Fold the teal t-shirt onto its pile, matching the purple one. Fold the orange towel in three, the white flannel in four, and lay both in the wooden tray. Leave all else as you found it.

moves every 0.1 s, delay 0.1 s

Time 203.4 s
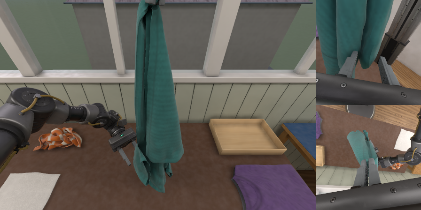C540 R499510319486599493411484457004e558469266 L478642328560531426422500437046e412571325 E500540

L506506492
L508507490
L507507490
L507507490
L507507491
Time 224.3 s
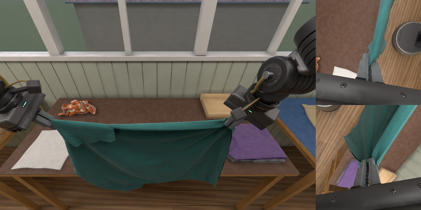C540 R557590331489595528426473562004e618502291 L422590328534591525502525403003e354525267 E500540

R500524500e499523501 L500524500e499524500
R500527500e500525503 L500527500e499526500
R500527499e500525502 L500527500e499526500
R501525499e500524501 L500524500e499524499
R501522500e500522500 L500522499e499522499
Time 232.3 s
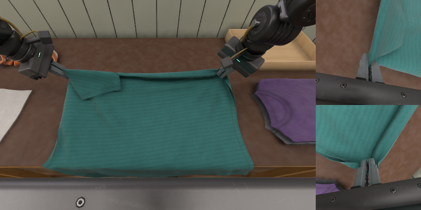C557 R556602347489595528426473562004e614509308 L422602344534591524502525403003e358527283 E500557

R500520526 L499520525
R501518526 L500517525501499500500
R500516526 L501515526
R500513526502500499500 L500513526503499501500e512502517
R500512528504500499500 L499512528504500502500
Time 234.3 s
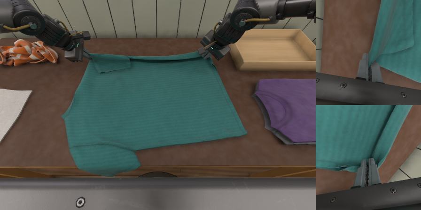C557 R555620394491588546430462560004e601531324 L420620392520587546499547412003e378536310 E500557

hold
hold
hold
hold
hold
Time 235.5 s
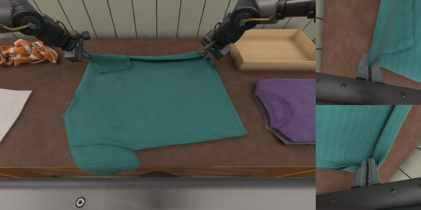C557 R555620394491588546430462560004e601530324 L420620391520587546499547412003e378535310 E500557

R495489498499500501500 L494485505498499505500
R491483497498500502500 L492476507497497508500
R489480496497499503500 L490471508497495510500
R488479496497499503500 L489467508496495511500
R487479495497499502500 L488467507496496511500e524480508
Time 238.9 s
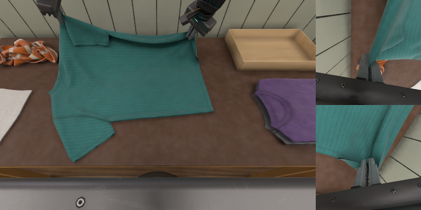C557 R533599401485591539431462562004e581520327 L400587407477591535495535407003e408518321 E500557

R501513514 L499519514503501500500
R503513513502501500500 L502519513503501499500
R504513513503502500500 L503520513504501499500
R504514513504502499500 L504521513504501499500
R505515513504502499500 L504521513504501498500
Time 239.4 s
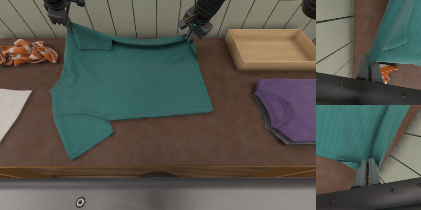C557 R535607408486590542432461562004e578527329 L400597414479589541494540409003e409527324 E500557

R505515512504502500500 L505521513504501498500
R507516512504502500500 L505521512504500498500
R508515511504502500500 L506520511504501498500
R508514510503502499500 L507520511504501498500
R509513510 L508520510503501498500
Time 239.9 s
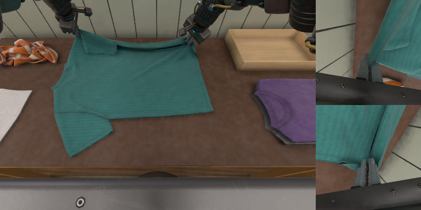C557 R538614414488587548434457562004e578534331 L403608420482587546494546411003e410536327 E500557

R511514509 L510520509503501497500
R515514509 L513519509503501497500
R517514508 L516518508503501497500
R518513507 L519517507503501497500
R518510506 L518516506503501497500
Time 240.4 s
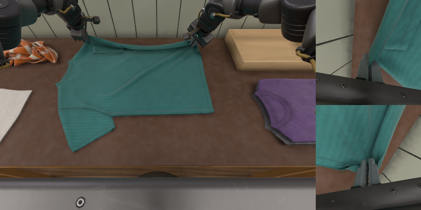C557 R545622418489587548434457562004e579540332 L410618424487585550495550414003e413544329 E500557

R519509505 L518515505502501497500
R519507504 L519514504
R519506503 L519511504
R517505502 L517509503
R514503501 L514506501
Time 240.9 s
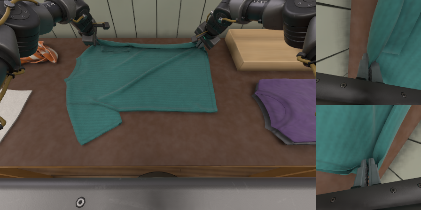C557 R554625420489587548434457562004e583543332 L419625426490585552496552414003e419550330 E500557

R509501501 L509504501
R505500501 L505502500
hold
hold
hold
R497499499500501501500 L497500500
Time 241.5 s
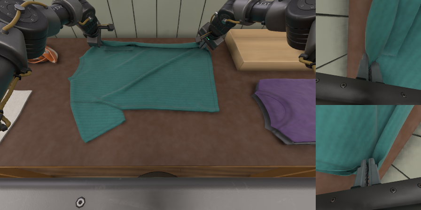C557 R557626421489587548434457562004e584544331 L422626427490585552496552415003e421551331 E500557

R494499498 L494501500
R491500497499502501500 L491502500
R489500497 L488502501
R488500496499502501500 L487502501
R488500496499502501500 L487502500
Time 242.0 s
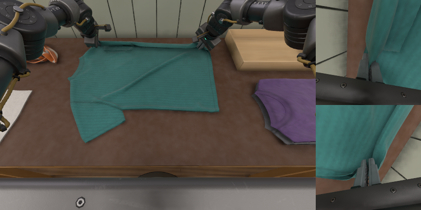C557 R553626420489587547436457564004e582543332 L417627427490585552496552414003e420552330 E500557

R489500496498502501500 L489502500
R491500497498502501500 L490502500
R493500498 L492501501
R495500499 L494501501
R497500499500501500500 L497501500
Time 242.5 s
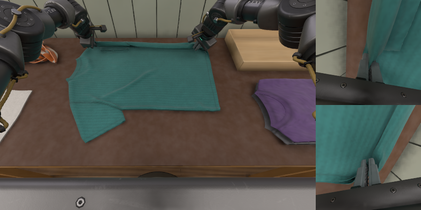C557 R549626418489588545439458567004e579543332 L413627427490585552496552415003e418553330 E500557

hold
hold
hold
L500499500500500500510
L500497500500500500521
L500495500
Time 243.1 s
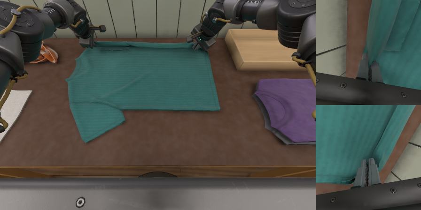C557 R548626418490588546439458567004e579543332 L412627427490585552496552415007e417552330 E500557

L500494499500499500514
L498487497499497499500
L496478494498494496505
L496473491498491494500
L497476490499487492500
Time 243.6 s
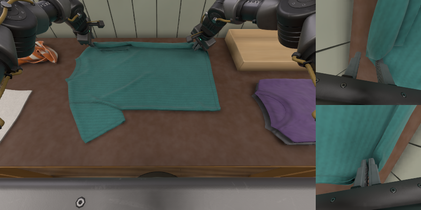C557 R548626418490588545439458567004e579543332 L411620425490586550503551414033e414546329 E500557

R500499500 L499483491499485491500
L502490493499485490500
L505493494499485490500
L507494494500484491503
L508495494500484491500
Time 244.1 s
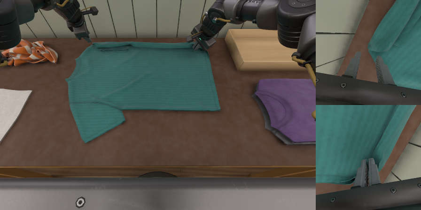C557 R548626418490588545439458567004e579543332 L412613421492588547533547418033e412542328 E500557

L508496495500484491500
L509497495500485490500
L510498495499485490500
L509498496499484490500
L509498496500484491503
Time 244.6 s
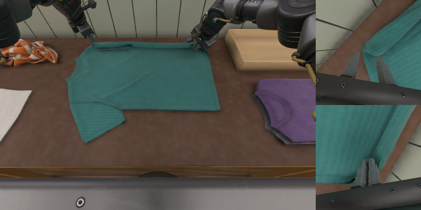C557 R548626418490588546439458567004e579543332 L417611419494589544562538431036e412541328 E500557

L509499496500484491500
L508499496500485491500
L507500496499484491500
L507500495499484492500
L508501496498484492500
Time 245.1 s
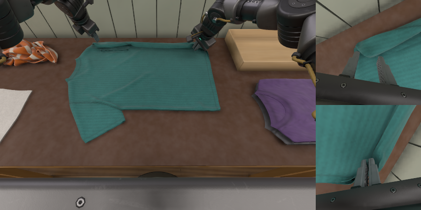C557 R548626418490588546439458567004e579543332 L421611417496590543584527452039e412542328 E500557

L507501496498484492503
L507502496499484492500
L506502496499484492500
L507502496499484491500
L507503497499484492500
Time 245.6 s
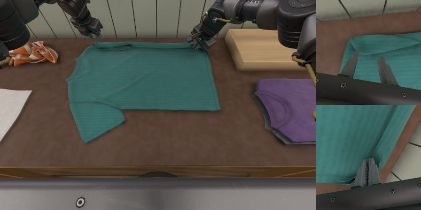C557 R548626418490588546439458567004e579543332 L424612415497592539597512478042e414544329 E500557

L506503497499485493500
L506503498499488493500
L504502498499490495500
L503502498499493497500
hold
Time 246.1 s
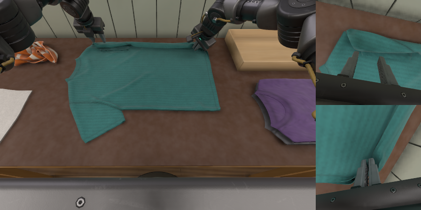C557 R548626418490588546439458567004e579543332 L427613414499593538600501500042e415546329 E500557

L501500500500499499500
hold
hold
L499503497
L499507494499500500500
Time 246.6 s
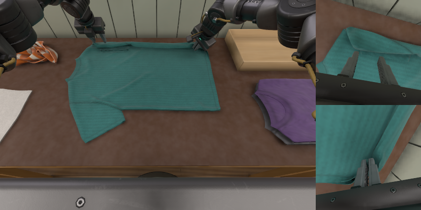C557 R548626418490588546439458567004e579543332 L428614414499593537600500502042e415546329 E500557

L498511493
L499514494498500500497
L499515495
L500514497498500500500
L499514501
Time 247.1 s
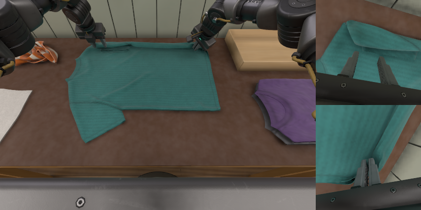C557 R548626418490588545439458567004e579543332 L427620411499594535600500503039e412550329 E500557

L499515504
L500514508
L500511511
L500511510499500500500e546511506
L500504511e552511505
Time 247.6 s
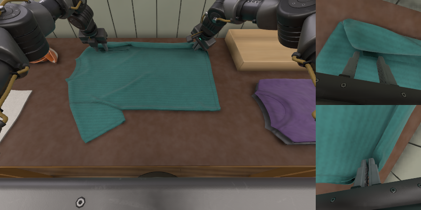C557 R548626418490588546439458567004e579543332 L427626414500594534600500503039e420553330 E500557

L501498510501500501500e534507501
L501497506e510502500
L499502501501500500500
hold
hold
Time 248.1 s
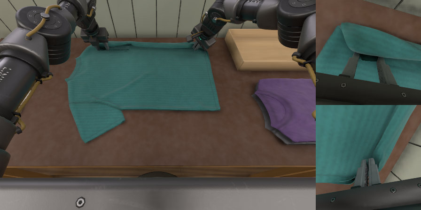C557 R548626418490588546439458567004e579543332 L427627417499594534600500502039e433556332 E500557

hold
L501500500
hold
L500500500500500500490
hold
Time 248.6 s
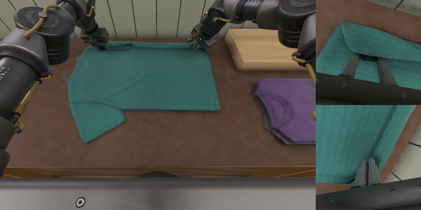C557 R548626418490588546439458567004e579543332 L427628417499594534600500502039e433556332 E500557

hold
hold
hold
hold
L500500500500500500490
hold
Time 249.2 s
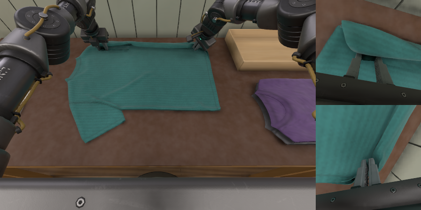C557 R548626418490588546439458567004e579543332 L427628417499594534600500502022e433556332 E500557

hold
hold
L500499500500500500490
hold
L500500500
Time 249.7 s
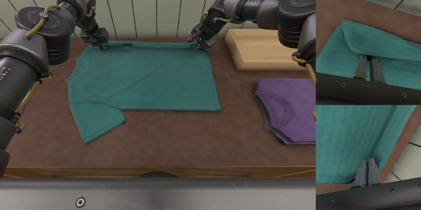C557 R548626418490588546439458567004e579543332 L427627417499594534600500502009e433556332 E500557

hold
L500500500500500500495
hold
hold
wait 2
L500500499500500500490
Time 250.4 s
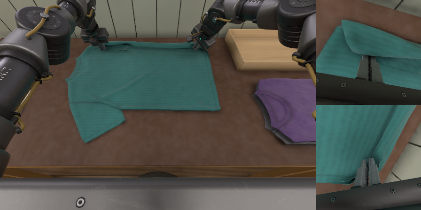C557 R548626418490588546439458567004e579543332 L427627418499594534600500502003e433556332 E500557

hold
hold
hold
hold
L500501494499498500500e488496500
L501498489498497499500e476492499
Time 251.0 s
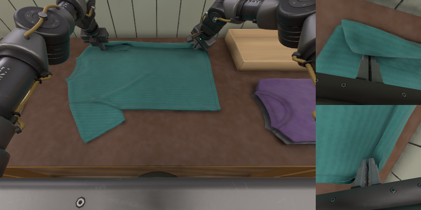C557 R548626418490588545439458567004e579543332 L427628417499594534600500503002e431555332 E500557

L502494483497496498500e463489497
L504493479496495498500e463487495
L504492478496493498500e468491495
L505493477496493497500
L505492477497492497500
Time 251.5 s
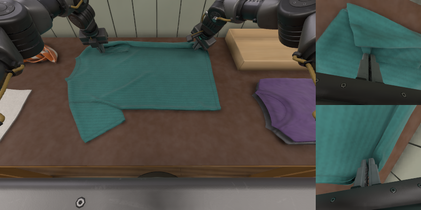C557 R548624418490588546439458567004e579542332 L429623408499596529599497512002e417550330 E500557

L505492477497492497500
L504493479497492498500
L505493483497493498500e488491496
L504495487498495499500e492489497
L503497491499497499500e494493498
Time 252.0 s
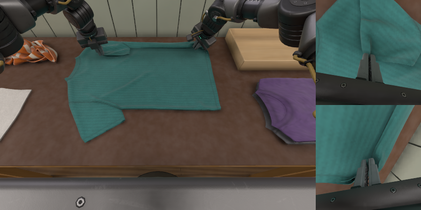C557 R548626418490588546439458567004e579543332 L431621398499597525597494526002e406547327 E500557

L501500495499498499500e496498498
hold
hold
hold
hold
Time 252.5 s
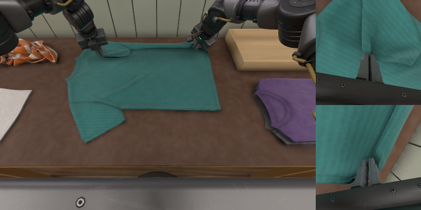C557 R548625418490588546439458567004e579543332 L431621396500597524596493527002e405546326 E500557

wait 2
R502497497499500499500 L502498495499498500500
R505494494498499498500 L503496490498496500500
R507491490497499496500 L505494484498494499500e495490498
R509491488496500495500 L506494481497493498500e492488496
R509492488496500495500 L506495479497492498500e494487497
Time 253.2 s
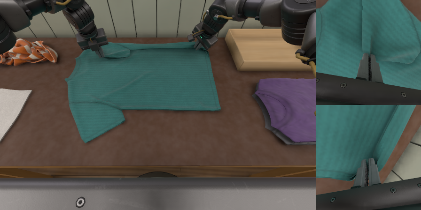C557 R550623415493590543437463568004e579539331 L433619392499597522594493533002e403544325 E500557

R508495488496500495500 L505498479496492498500e495489497
R508497488496499495500 L506499480496493499500e495489496
R507499487496499495500 L506501480496494499500e495490496
R507501488496499496500 L505503480497495499500e496490497
R506502489497499496500 L505505480497496499500e496491497
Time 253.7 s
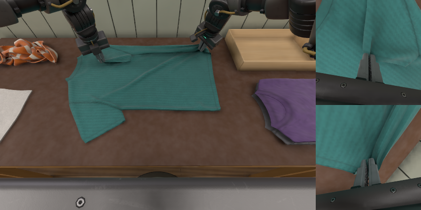C557 R554621409500593537433473569004e580535331 L436619382499599516589493545002e400538323 E500557

R506505489497499496500 L505508481497497499500e496493497
R505507489497499496500 L504511481497497499500e498494498
R505508489496499496500 L504511483497497500500e500495499
R504508491497499497500 L503511486498497500500e498499499
R503507493498499498500 L503509489498498499500
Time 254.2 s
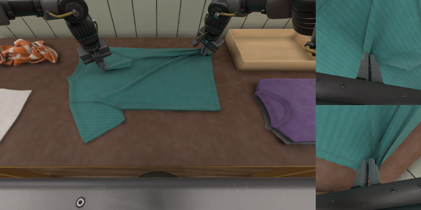C557 R557624404506595531431481569004e580535331 L439624372499599512586494550002e399536323 E500557

R502505495499499498500 L501507492
R501503497
L500501499
hold
hold
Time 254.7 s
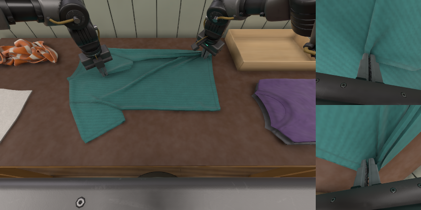C557 R558626402507595531429483569004e580535331 L439626370500599511586494551002e398537322 E500557

R495500500 L500501498
R489500500 L500502497
R486501500 L500503497
R487501500 L499503497
R487501499499500500500 L499503497
R488501499499500500510 L500502497500499500510
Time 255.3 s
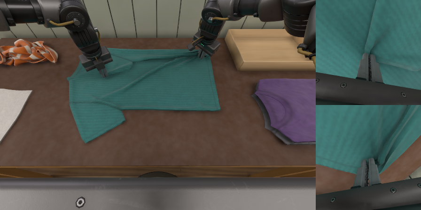C557 R553627402507595530430483569004e575536332 L439627369500599511586494551002e397538322 E500557

R492500500500500500506 L500501498500499500507
R497499500500500500513 L499500499500500500516
hold
R500498500500500500521 L500499500500500500516
R500498500
